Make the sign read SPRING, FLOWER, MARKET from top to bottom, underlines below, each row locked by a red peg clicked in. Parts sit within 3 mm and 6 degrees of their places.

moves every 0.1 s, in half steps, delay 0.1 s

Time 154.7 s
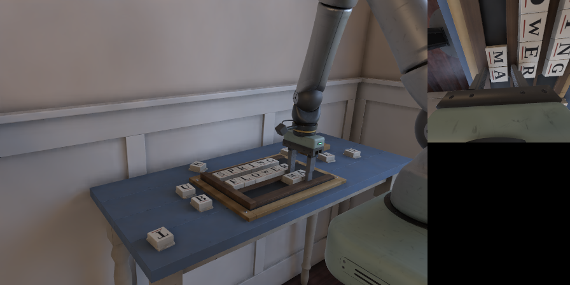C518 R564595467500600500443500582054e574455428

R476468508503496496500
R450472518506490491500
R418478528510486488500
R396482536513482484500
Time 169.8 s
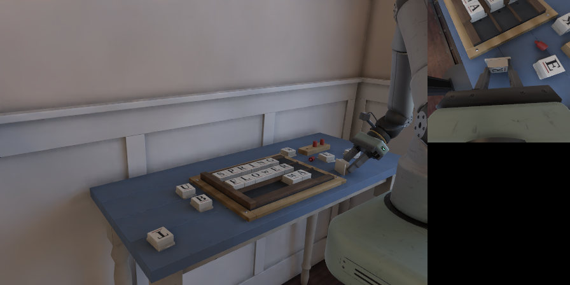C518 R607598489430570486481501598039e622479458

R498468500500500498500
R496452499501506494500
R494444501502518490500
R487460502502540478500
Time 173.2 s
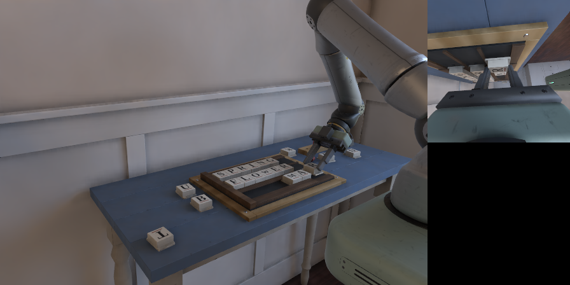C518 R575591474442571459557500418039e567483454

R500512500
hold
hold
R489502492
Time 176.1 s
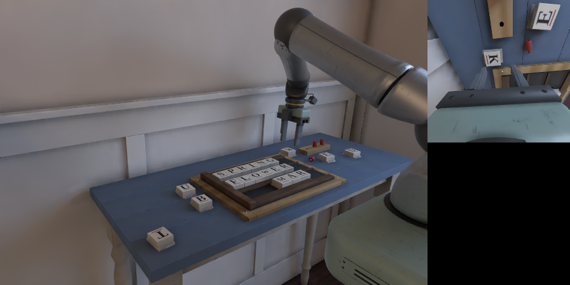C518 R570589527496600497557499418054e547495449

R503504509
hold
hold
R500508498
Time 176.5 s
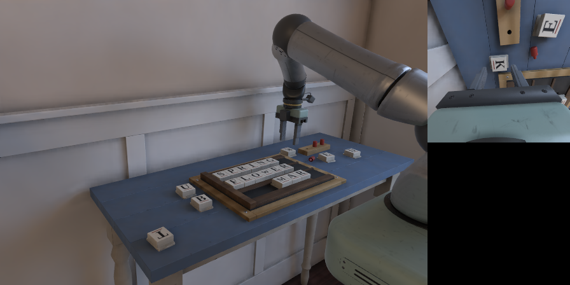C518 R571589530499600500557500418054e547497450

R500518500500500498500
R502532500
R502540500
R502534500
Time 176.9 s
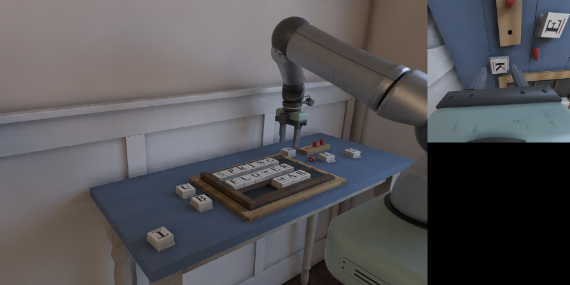C518 R571593530500600500557500418054e547499451

R500522500
R500510500
hold
hold
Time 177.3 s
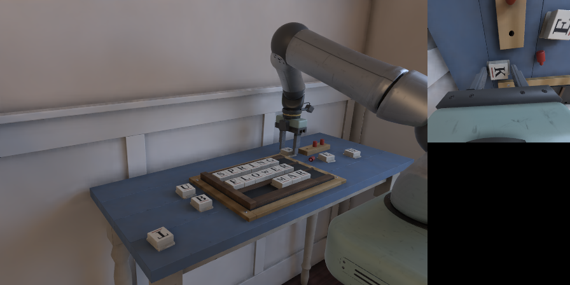C518 R571599530500600500557500418054e547502452

R498500500500500500476
hold
hold
hold
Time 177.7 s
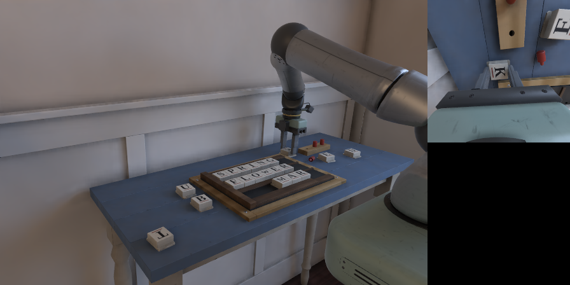C518 R571599530500600500557500418039e547502452

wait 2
R500484500
R500464500500498500500
R501448494500490500500e498472486
R502442486500478500500e500462480
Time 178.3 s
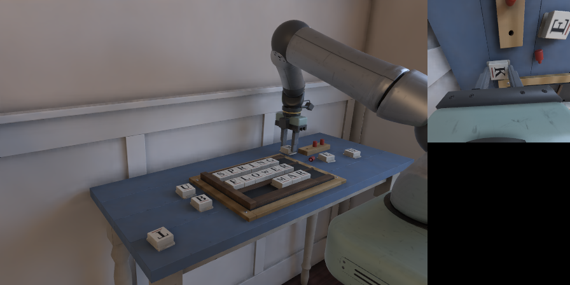C518 R571595530500600500557500418039e547499451

R503456470500450500500e503450474
R506476454500424500500e505444470
R506488442500408500500e510440467
R507492438498400500500e516438464
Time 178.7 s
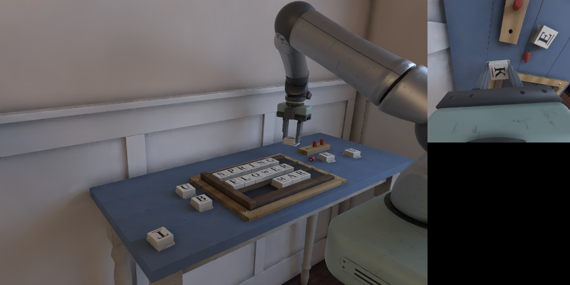C518 R572586524500600500583500444039e547489445

R505492438498396500500e522440467
R505494438500396500500e528440468
R507496436500398500500e534442469
R507498436500398500500e538446470
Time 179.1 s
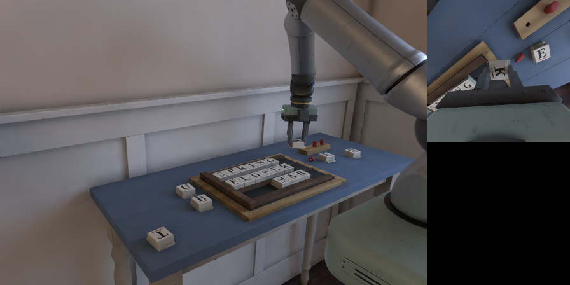C518 R573584510500600500598500518039e552475438

R507500438500396500500
R507500438500396500500
R507502438498396500500
R507504438500396498500
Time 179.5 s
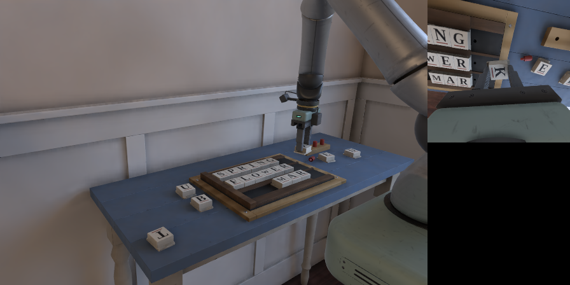C518 R574584496499600500557500582039e562463432

R507506438500396500500e541466477
R507508438500400500500e538472480
R504510444500408500500e537476486
R504512452500420500500e532482493
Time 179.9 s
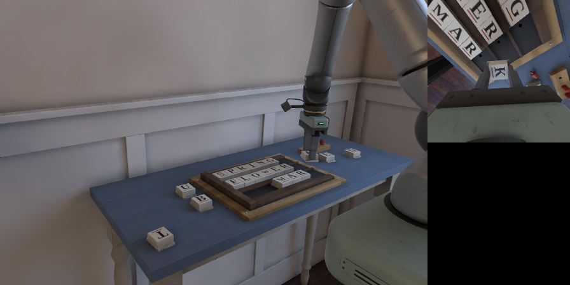C518 R576586483500600500482500598039e572456427

R504524468500448500500e517498507
R501532484498474500500
R501534494498490500500
R500528498
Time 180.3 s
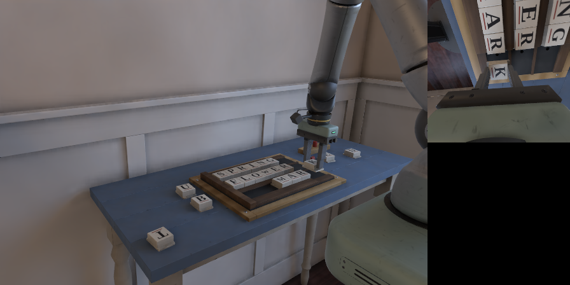C518 R577590475500600500444500583039e576455428

R500522500
R498514500
R500506500
hold
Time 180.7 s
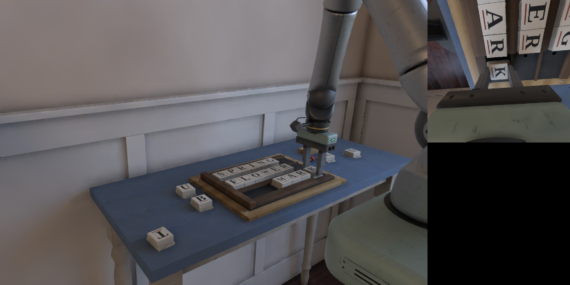C518 R576595475500600500443500582039e575457432

hold
R489502492
R475502481
R459502470
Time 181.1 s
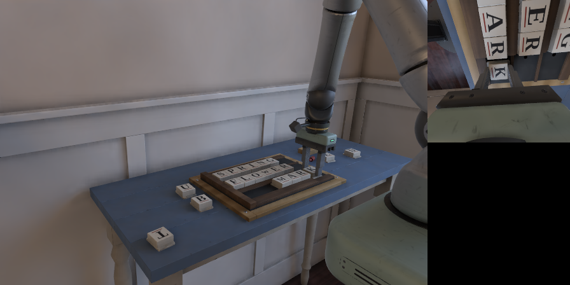C518 R575595474500600500443500582039e575457431

R451502467
R457502468
R468502476500500500515
R480502486
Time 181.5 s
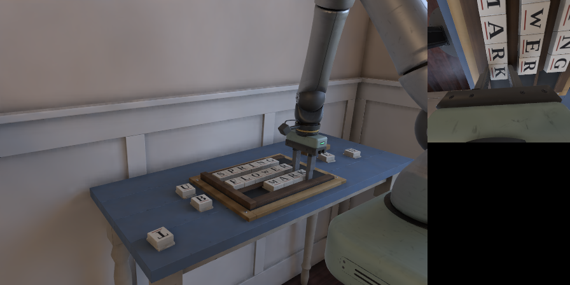C518 R566595467500600500443500582040e571456427

hold
hold
hold
hold
R500484500
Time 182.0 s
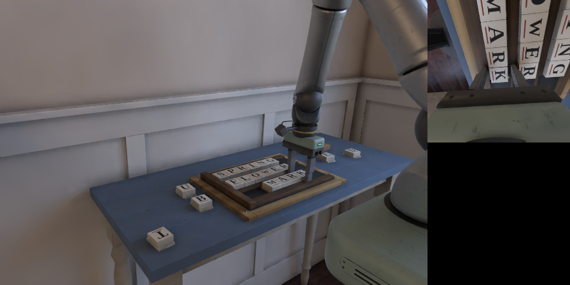C518 R564596466500600500443500582054e569456426

R503470505
R515466519
R528470537500504500500e511494496
R547476565500506500500
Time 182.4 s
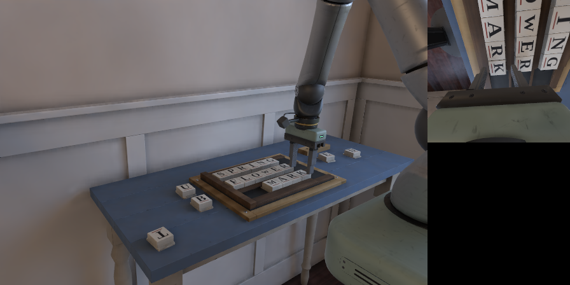C518 R566590469500600500443500582054e571453423

R564484586500508500500
R574492598500508500500
R574496598500508500500
R574500598500510500500e520536560
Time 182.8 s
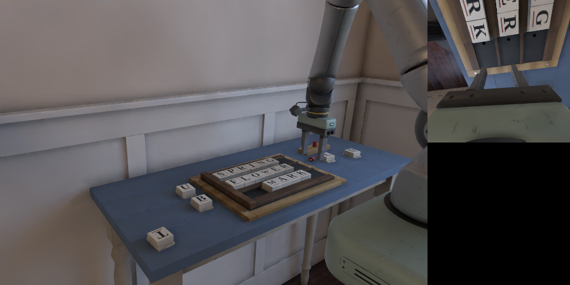C518 R580586488500600500448500585054e576456431

R576504601500510500500
R572510598500508498500
R568514589502508498500
R549512566502506500500
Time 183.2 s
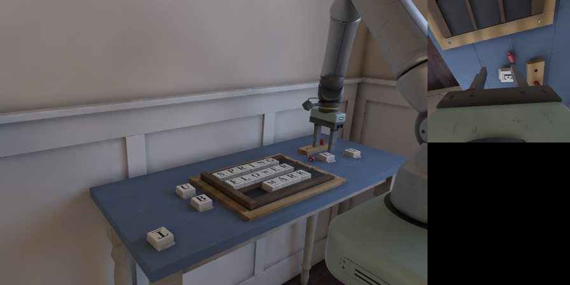C518 R597588510500600499454501589054e581465445

R531508542502504500500
R513504521
R503502507
hold
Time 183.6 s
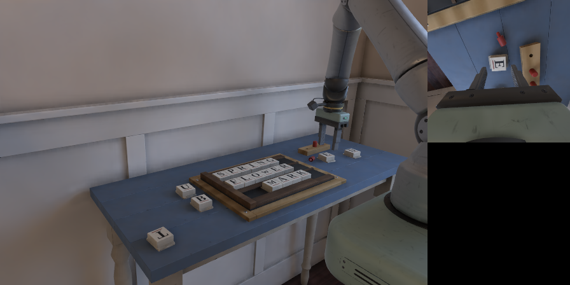C518 R603589518500600500456500590054e585471452

hold
R498508498
R498518498
R500532500e493518515
R500540500
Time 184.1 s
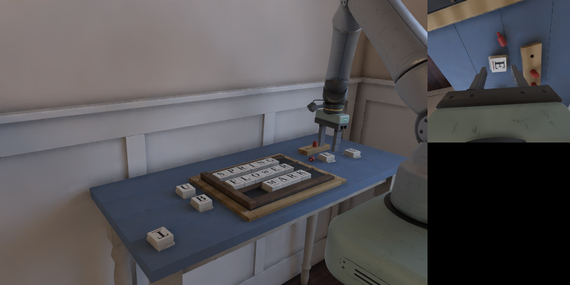C518 R602591517500600500456500590054e585472452

R498534500
R500522500
R500510500
R500504500
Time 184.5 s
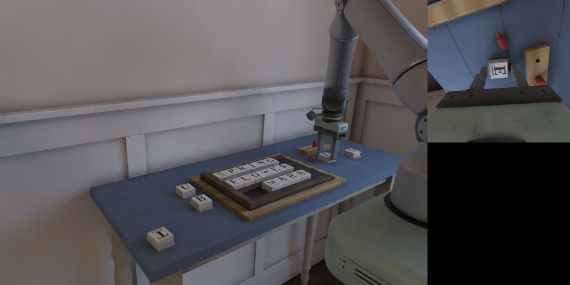C518 R602598517500600500456500590054e585476456

hold
R500500500500500500476
hold
hold
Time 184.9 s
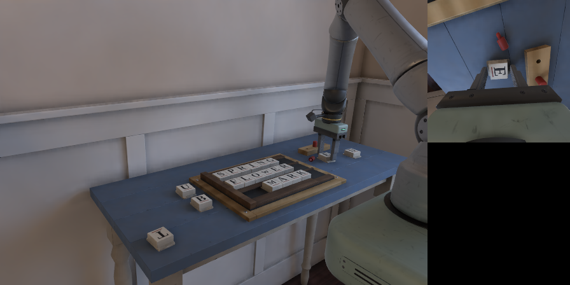C518 R602599517500600500456500590039e585476456

hold
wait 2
R500484500
R498468500
R495450493
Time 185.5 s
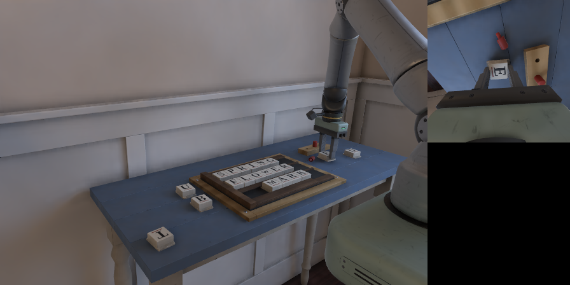C518 R602596517500600500456500590039e585475455

R489442482500498500500
R473450455498494500500
R458470428498492500500e479452444
R445484411500490500500e475452437
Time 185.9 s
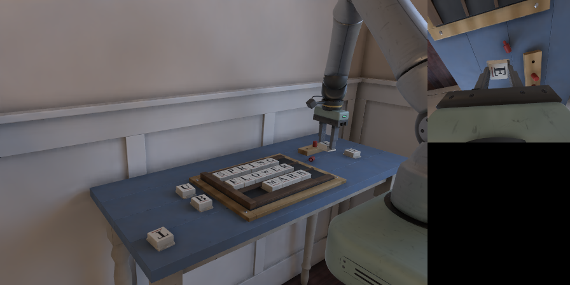C518 R598586510500600500454500589039e584467447

R440492400500490500500e479454435
R437500395498490500500e481460438
R439508398498488500500e483468444
R447514411500490500500e485478457
